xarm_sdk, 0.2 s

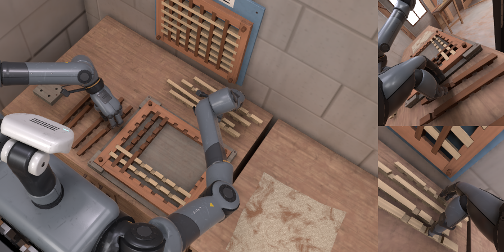R 731 -82 906, -3 0 -100, 100 2 -3, 89, tips 17 -6 124, 28 99 124, 6 100 125, -13 40 66. L 429 211 916, 0 -6 -100, 6 100 -6, 19, tips 17 -29 124, 25 -64 124, 6 -64 124, -13 -40 66. Base. Camera -75 -387 2264, 43 24 -87, 59 -81 7
right.set_servo_cartesian([731.2, -82.3, 906.5, -178.1, 0.2, 91.3])
right.set_gripper_position(786)
right.move_thumb(16.8, -5.9, 123.7)
right.move_index(28.3, 98.7, 124.4)
right.move_middle(5.6, 100.1, 124.7)
right.move_ring(-13.1, 40.2, 66.4)
left.set_servo_cartesian([428.9, 210.6, 915.8, -176.7, 0.0, 176.3])
left.set_gripper_position(166)
left.move_thumb(16.6, -29.1, 123.6)
left.move_index(25.1, -64.2, 124.4)
left.move_middle(5.6, -64.5, 124.2)
left.move_ring(-13.1, -40.4, 66.4)
base.move(0.0, 0.0, 0.0)

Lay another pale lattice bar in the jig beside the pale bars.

right.set_servo_cartesian([730.6, -82.5, 909.9, -177.7, 0.1, 91.3])
right.set_gripper_position(777)
right.move_thumb(17.0, -5.9, 123.7)
right.move_index(27.9, 98.7, 124.4)
right.move_middle(5.6, 98.2, 124.9)
right.move_ring(-13.2, 40.2, 66.5)
left.set_servo_cartesian([429.1, 210.5, 915.8, -176.7, 0.0, 176.3])
left.set_gripper_position(169)
left.move_thumb(17.0, -28.7, 123.6)
left.move_index(25.1, -64.7, 124.4)
left.move_middle(5.6, -64.6, 124.2)
left.move_ring(-13.2, -40.4, 66.5)
